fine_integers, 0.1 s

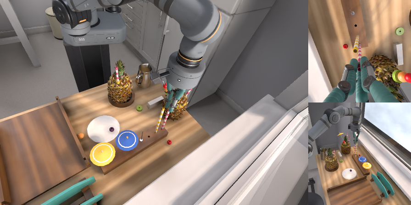R 619 226 201, 0 0 -100, -71 -71 0, 8. Base. Camera 899 -20 638, -55 34 -77, 36 92 15
61853,22576,20050,-29011,11988,-64,798,0,0,0

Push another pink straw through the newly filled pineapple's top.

61854,22578,20250,-29009,11987,-68,895,4,-5,-4
